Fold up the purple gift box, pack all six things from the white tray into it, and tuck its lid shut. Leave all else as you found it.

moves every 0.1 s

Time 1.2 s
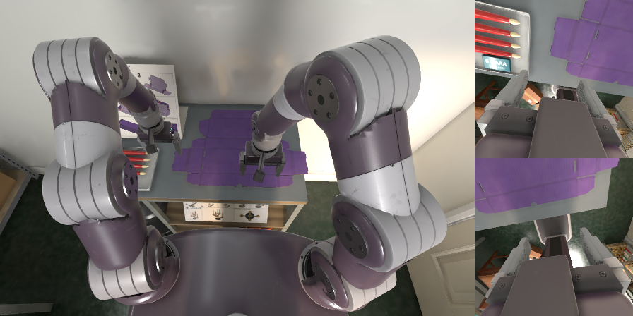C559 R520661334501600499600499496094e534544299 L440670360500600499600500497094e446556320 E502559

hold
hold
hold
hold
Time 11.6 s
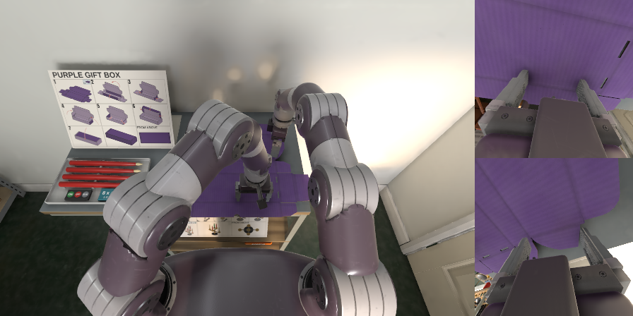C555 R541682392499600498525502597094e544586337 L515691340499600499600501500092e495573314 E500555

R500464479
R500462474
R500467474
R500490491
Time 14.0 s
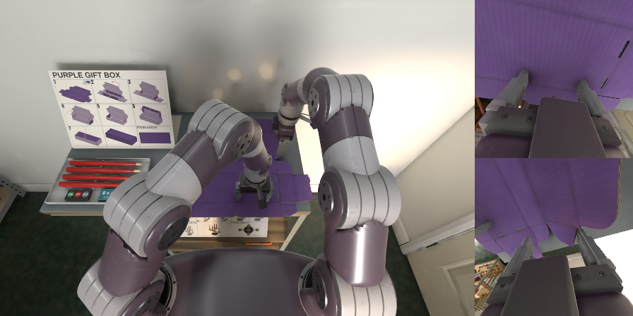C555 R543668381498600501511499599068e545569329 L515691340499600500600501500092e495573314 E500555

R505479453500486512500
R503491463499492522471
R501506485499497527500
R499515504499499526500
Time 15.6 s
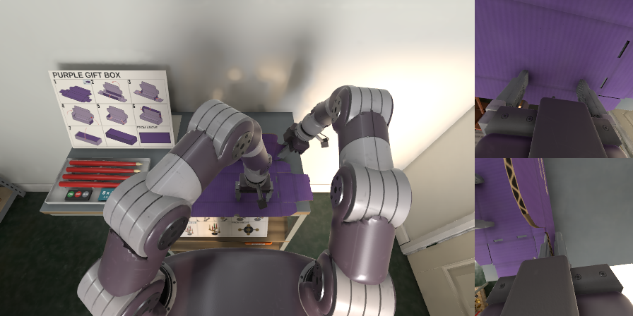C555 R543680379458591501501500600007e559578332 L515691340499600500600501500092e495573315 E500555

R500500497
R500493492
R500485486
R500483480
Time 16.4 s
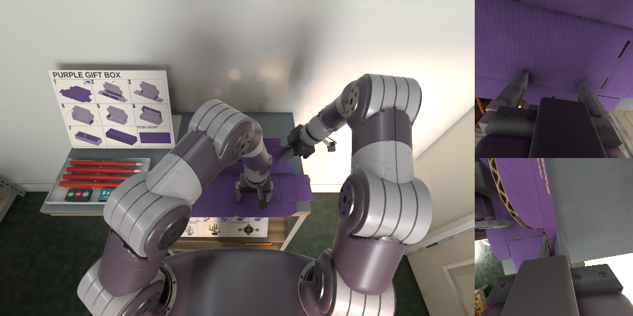C555 R543670369458590507502494600010e559565323 L515691340499600500600501499092e495573314 E500555

R500507466
R500515466e501500502 Le502506501
R500522467492498500500
R500528471
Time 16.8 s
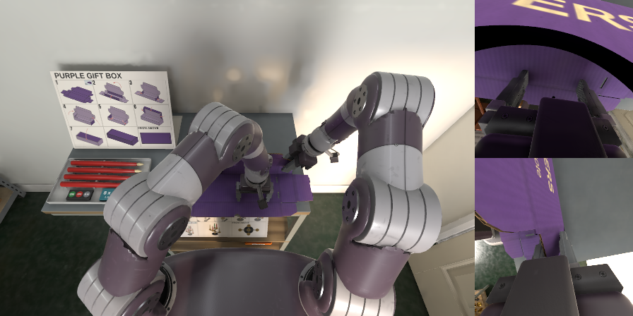C555 R543672360458590508503493600026e561562320 L515692341499600500600501500092e496575316 E500555

R500528478
R499515497
R498500516
R497494533
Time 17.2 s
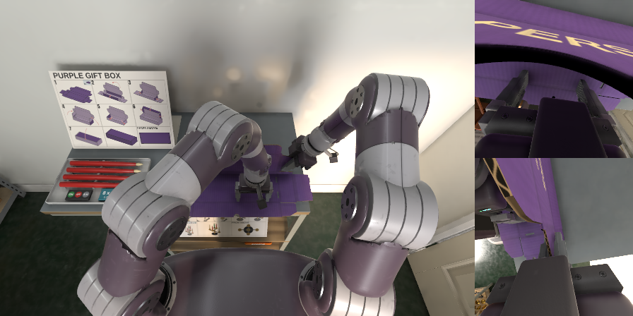C555 R543673362457590503502497600007e560564321 L514692340499600500600501500092e494574315 E500555

R497496538496498499540
R497500525498499499540
R498500510500500499533
R500499501500500500500
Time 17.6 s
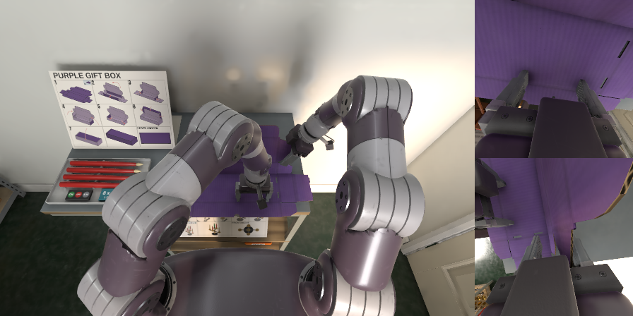C555 R543673371458591500501500600050e559568326 L515692341499600500600501500092e495574315 E500555

R504496500500500500506 L498505500
R522484499 L494493503
R539472496499504500500 L486481509
R535476488493516500500 L473482520
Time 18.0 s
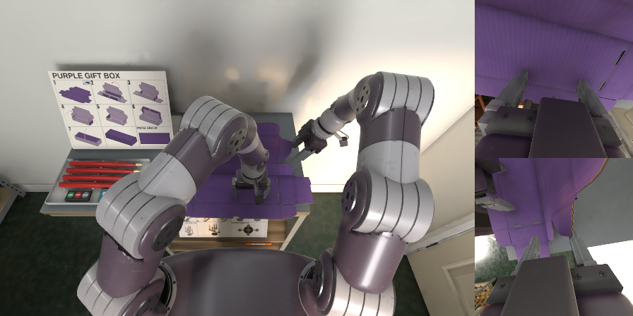C555 R553665369458591501506502600055e563565322 L510687343499600499600501499093e491571314 E500555

R519488480487529499504 L463493529
R506498479484536499500 L462507529
R500502481483537499500 L469515524
R499504481483536499500 L482516514
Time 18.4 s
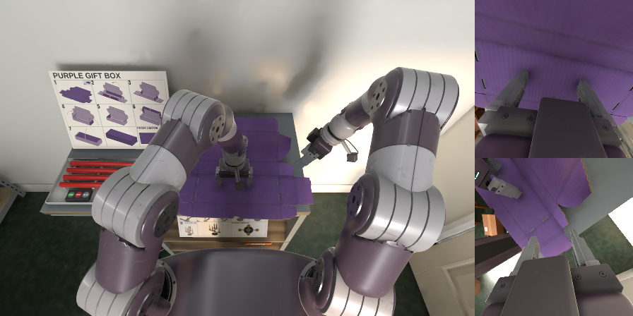C555 R556664361460591502555523581059e566560317 L497691354499600499600501500093e483573321 E500555

R499504480483536499503 L493513504
R498504480484536500500 L499507499
R497504481484537501500
R494506481484537502500
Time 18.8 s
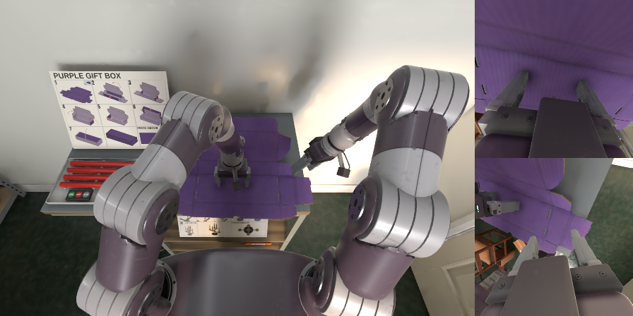C555 R555667353460592502587537533062e565557315 L497692355500600500600500499092e482575324 E500555

R492508480484536503504
R489509479485536504500
R485510480486536505504
R480512480487537508500
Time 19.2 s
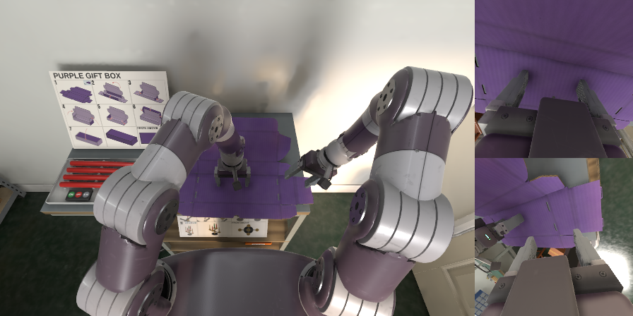C555 R549671345456590505586544475070e565557314 L497692355500600500600500499092e482575324 E500555

R477514480489537510503
R475515481490536510500
R474515481491536511503e497513500
R474515481491536511500e496514502
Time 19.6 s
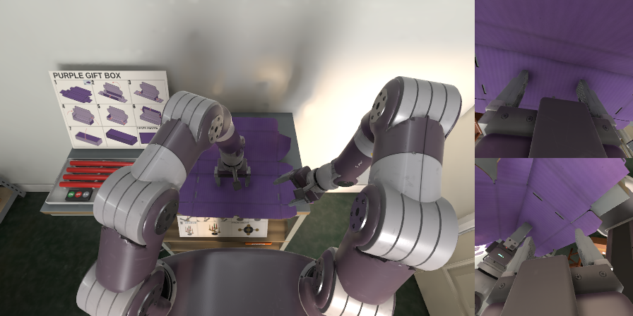C555 R538677337448584519552548429076e564560313 L497691355500600500600500499092e482575323 E500555

R473516481491537511504 Le503503504
R471516480491537511500
R473516481492534511500
R484510488496521506500
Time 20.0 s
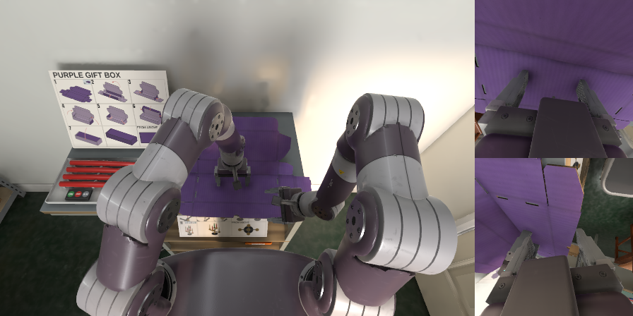C555 R527684329450580534502540409080e558568315 L497691355500600500600500499092e482574324 E500555

R495503496499507502500
hold
hold
R500499500501500500500
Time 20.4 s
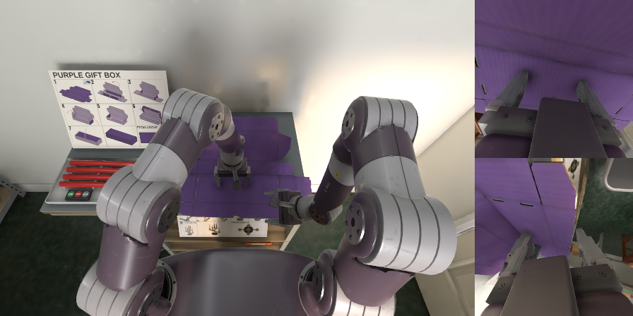C555 R527684329450579535499540409080e557570315 L497691355500600500600500499092e482574324 E500555

hold
R494506501500501500500 L499506499
R484518504500502500500 L500507499
R483520506500503500500e479521506 L500508499500500502500e503506503
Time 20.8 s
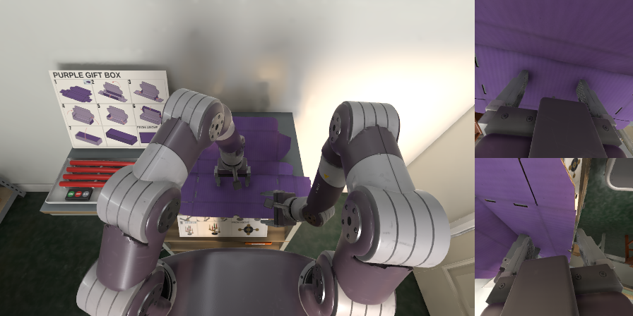C555 R523689330451579537497541409080e553573317 L497691356500600500600500499092e482574324 E500555

R491511510e488510500 Le504505502
R499499509e497499497
R501492506e500491495
R501487505
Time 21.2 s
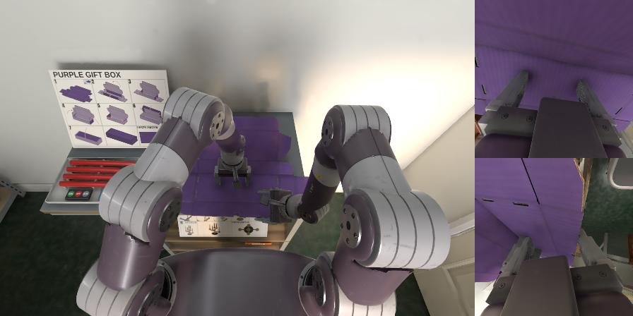C555 R522688332451579537496540409082e550574316 L497691356499600500600501499092e483574325 E500555

R501483506
R500479508501500500489
R500476511
R500477518501500501473
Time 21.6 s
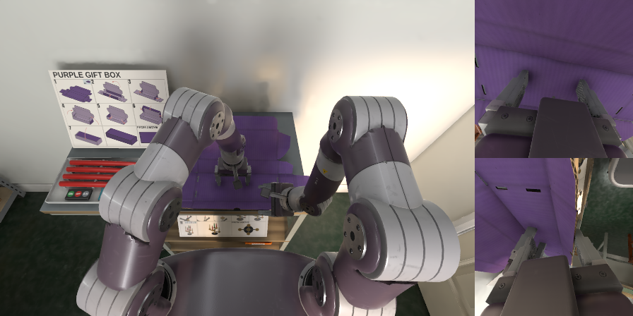C555 R522680335452580536497540408059e550566312 L497691356499600500600501500092e483574325 E500555

R500483521
R500493525501501501490
R500502527
R500508525
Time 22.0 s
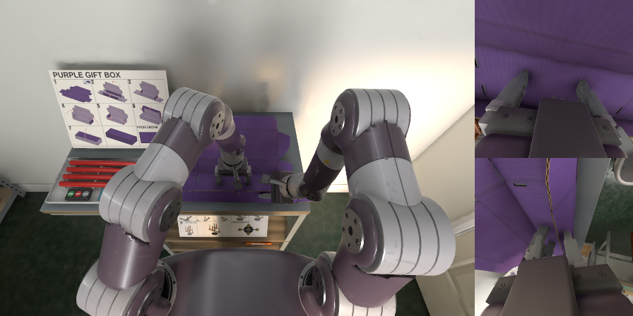C555 R522679344451579536496540408037e550564314 L497691356500600500600500500092e483574325 E500555

R500513520501500500500
R501505505501499500500
R503487482502497499500
R512479466504491497489
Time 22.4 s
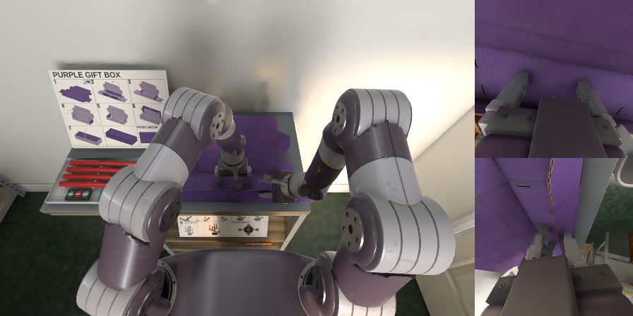C555 R523677341451579536500541409037e551564314 L497691356500600500600500500092e483574324 E500555

R524483460508481495500
R530493463511473494481
R529500470514468494500
R525504477515465494493
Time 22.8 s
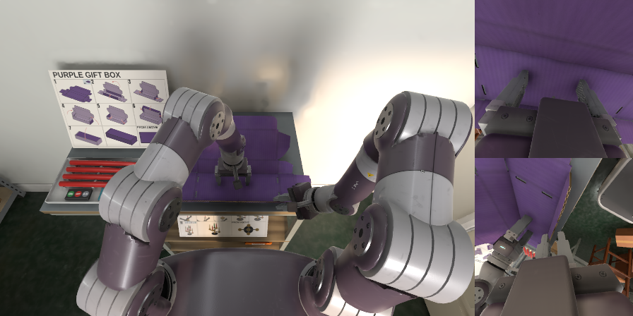C555 R535675327444577529538555426009e564561306 L497691356500600500600500500092e483574325 E500555

R522508481516465495500
R520512485516465496500e529516504
R517517489516465496500e525519511
R514522494516465496491e519524513 Le503506503
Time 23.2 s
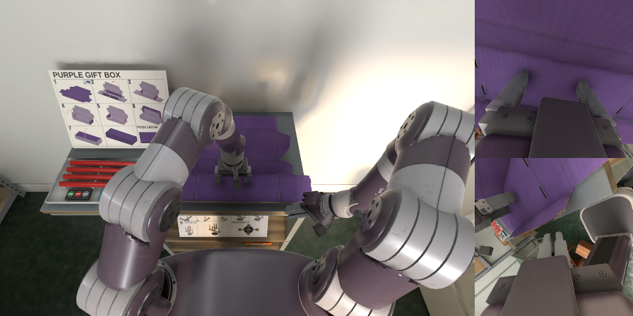C555 R542681322436575516569566469000e576567307 L497691356500600500600500500092e483574325 E500555

R512526497517465496500
R508521498513474497500
R503510498506488498500
R501502499501497499500
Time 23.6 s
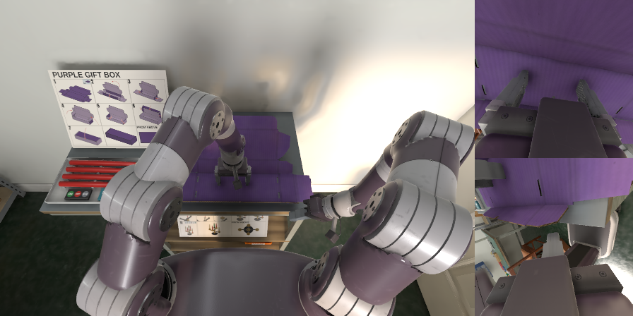C555 R545687321434575508575566502000e580575311 L497691356500600500600500500092e483574325 E500555

R500499500
hold
R500499510500500500500
R500499527500499500500
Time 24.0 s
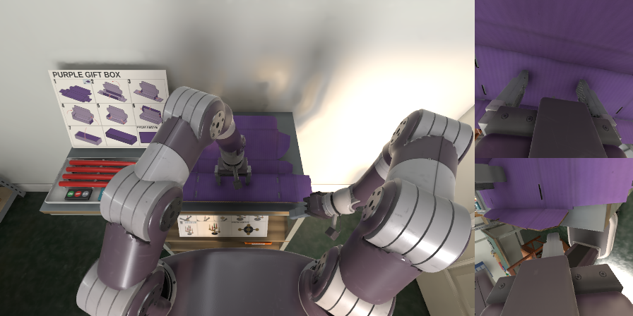C555 R546687324434575507575566502000e579575312 L497691356500600500600500500092e483574325 E500555

R499498539500498500500
R499496542
R493496538
R483495531
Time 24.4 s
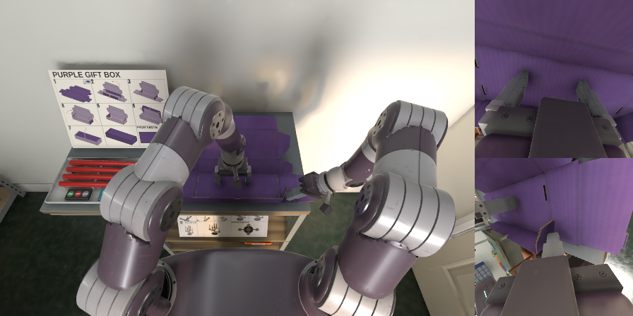C555 R544686341434575506576565503000e575576319 L497691356500600500600500500092e483574325 E500555

R474495518
R470496504
R487498500502501500500
R520500507504501500500
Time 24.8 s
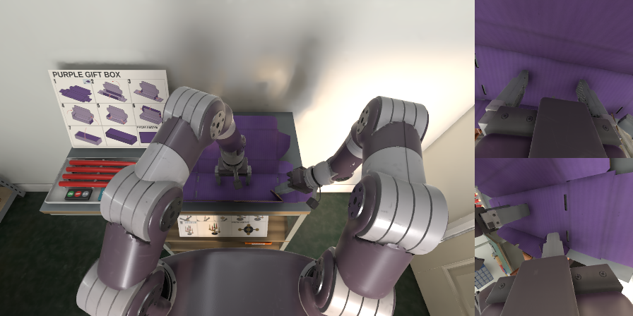C555 R537685344435576507576565504000e568575321 L498691356500600500600500500092e483574325 E500555

R543501517506500500500
R548502524506500500500
R541503532506500499500
R532503540507500499500
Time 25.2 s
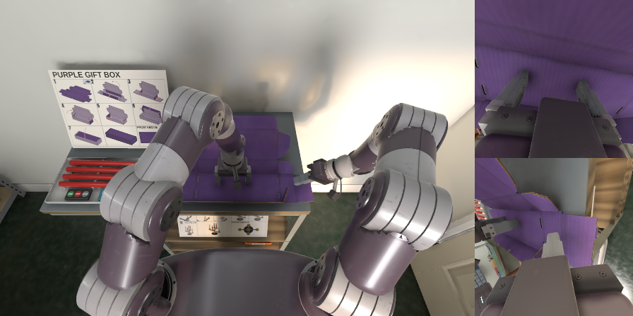C555 R555686356435575514576564510000e578580321 L497691356500600500600500500092e482574325 E500555

R521503547507500499500
R510502552506501499500
R494501545506501499500
R475500531507501499500
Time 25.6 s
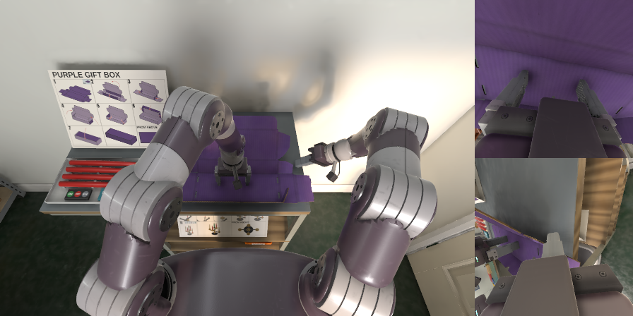C555 R557687375436574521577563515000e578588326 L497691356500600500600500500092e482574324 E500555

R467500510507501499500
R472500487
R482498470502500500500
R489499459
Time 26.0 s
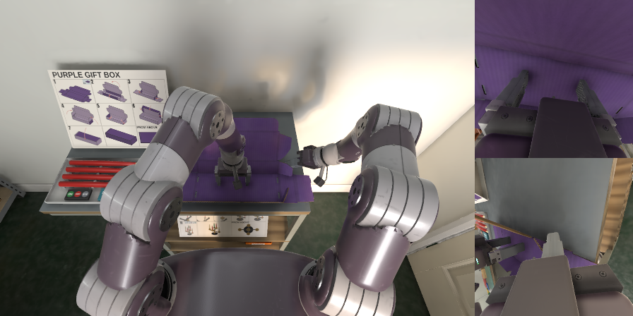C555 R548686369436573525577561518000e572584325 L497691356499600500600501500092e483574325 E500555

R488499459
R481498467500500500500
R473497480
R469497494
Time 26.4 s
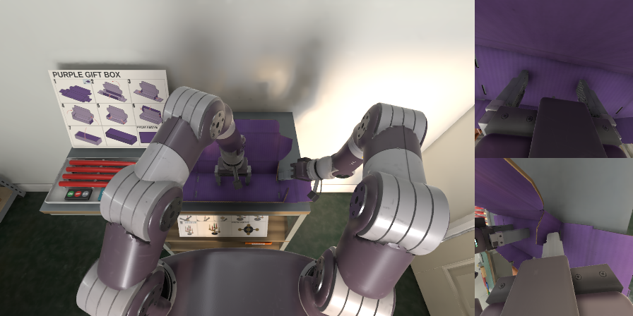C555 R539685358436573526577561518000e569579320 L497691356500600500600500500092e483574325 E500555

R484498499
R516498493
R540499486498500496512e524493494 Le503506501
R546500485494502489500e519485493 Le503507500
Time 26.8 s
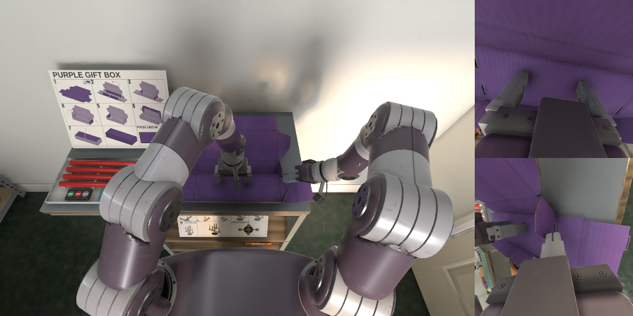C555 R547685354440576524580558516012e571577319 L497691356500600500600500500092e483574325 E500555

R541501487489503481529
R533501490485504473500
R526501494484504471519
R521500497486504473500
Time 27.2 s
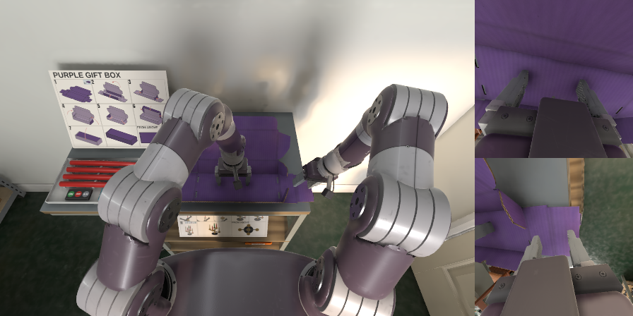C555 R560686351472596509596528503050e569568319 L497691356500600500600500500092e483574324 E500555

R519501497488504475500
R513500499492503483500
hold
hold
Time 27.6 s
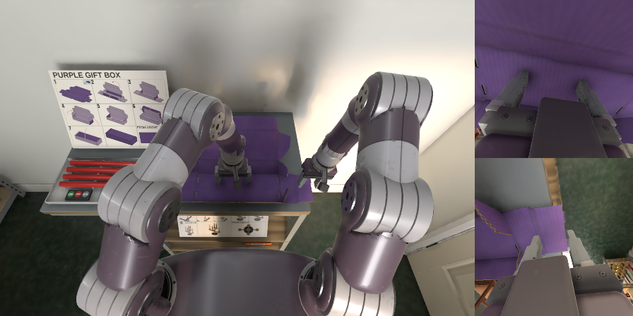C555 R565686350491600500600509497050e563565323 L497691356500600500600500500092e483574324 E500555

hold
R502508500
R503516500
R502517500
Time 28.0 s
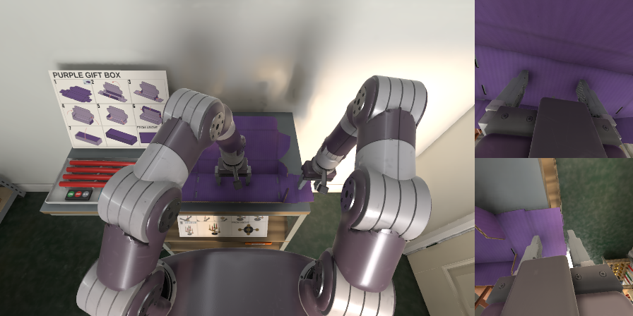C555 R565690350491600500600509498050e564568325 L497691356500600500600500500092e483574324 E500555

R500512500
R493506500
R487501500
R488498499
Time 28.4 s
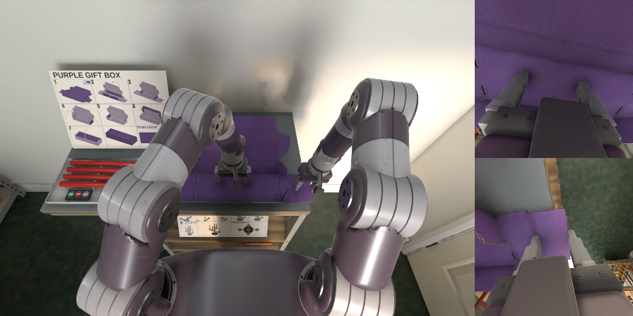C555 R563692351491600500600509498052e562570327 L497691356500600500600500500092e482574324 E500555

R493493499
R493487499
R490482499
R487480499
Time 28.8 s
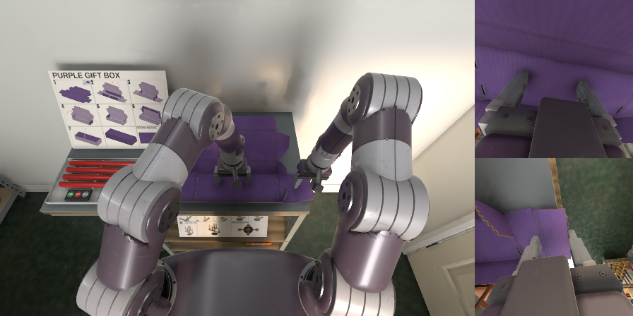C555 R561686351493600500600507498053e560566324 L497691356499600500600501500092e482574324 E500555

R484482499500500501507
R481485499
R484489500
R507496500
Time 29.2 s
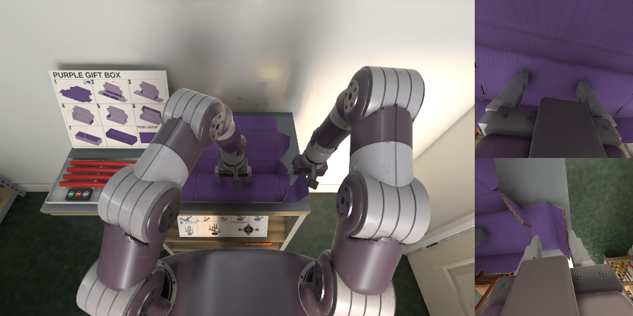C555 R557681351492600500600508498050e556561321 L498691356500600500600500500092e483574324 E500555

R529506500500500501510
R528522499
R513532500500500500490
R496523500
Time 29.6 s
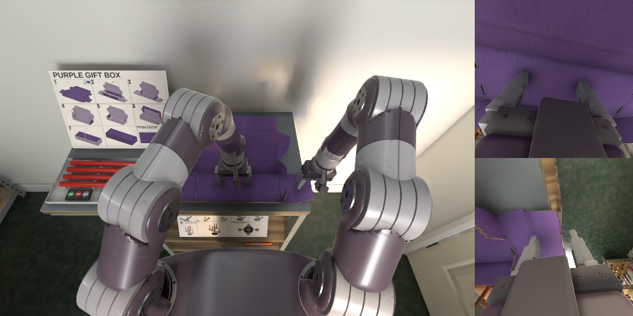C555 R565690350491600500600509498050e563568324 L497691356500600500600500500092e482574324 E500555

R486506500
R480486499
R479472500
R475468500
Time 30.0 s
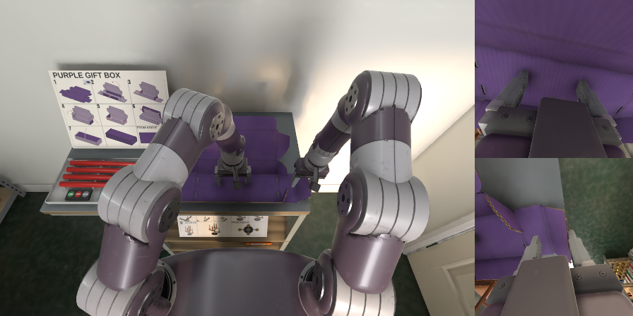C555 R557683351492600500600508497051e558564323 L497691356500600500600500500092e482574324 E500555

R473469500
R470472500
R467476500
R463482500
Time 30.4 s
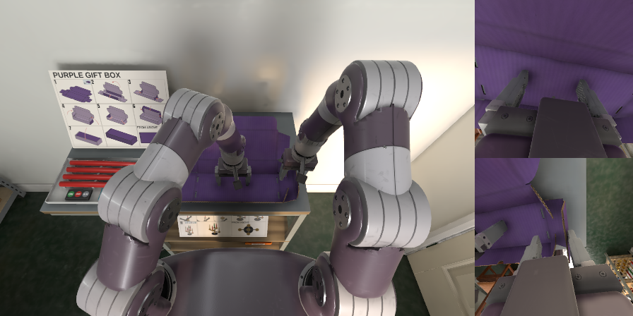C555 R545672351492600500600508497051e550555317 L497691356500600500600500500092e483574324 E500555

R461488500
R460495500
R465500501
R496495500
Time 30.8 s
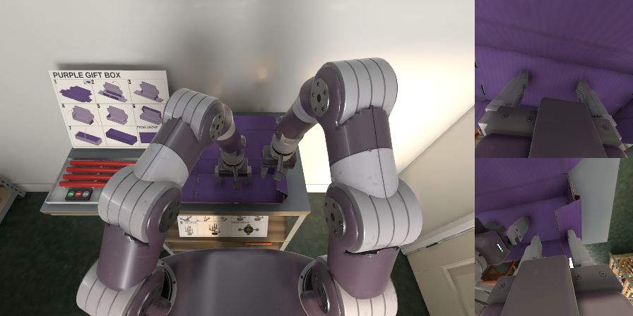C555 R531670351493600500600507498050e541554315 L498691356500600500600500500092e483574324 E500555

R528485500 L498505498500500502495
R535472500 L494493498500500501500
R524465500500500501509 L487481497501501499473
R495482500500500499500 L472480497502501493500
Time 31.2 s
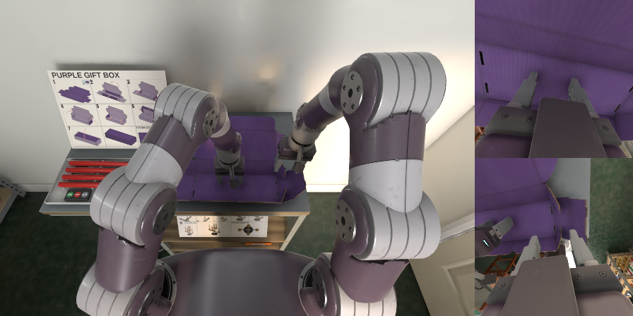C555 R541659351491600500600509497059e546547308 L493686355502600501600498499061e480571322 E500555

R468508500500500497512 L457490495502501489475
R456522504500499496500 L450497496502501487500
R456525505500500497510 L450498496502501487475
R459528503500500497500 L451498495503502487500
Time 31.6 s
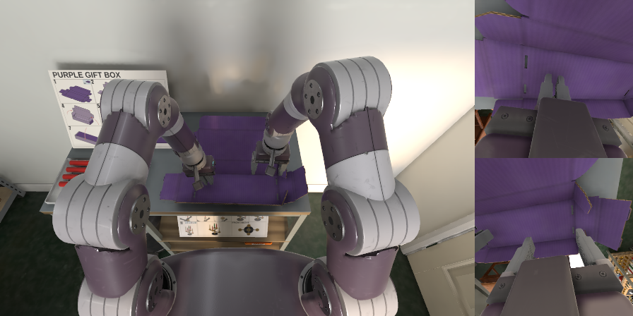C555 R525668352496600499600503497079e538553313 L474685353522598503598478498010e462566321 E500555

R462530502500500497509 L452498493503502486490
R465533502501500498500 L456500489502501485500
R468536503501500498505 L460502486501502484500
R475538503 L466503484500502483500
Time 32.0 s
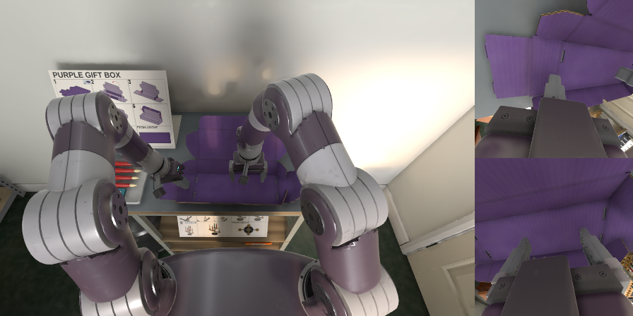C555 R510683354501600500600499498093e525564320 L455685349545589505589456495000e440570318 E500555

R482536502500500499500 L470504482500502483500
R491527500 L473504480500501483500
R498517499 L475504480499501484500
R502508499 L485502487499501490500
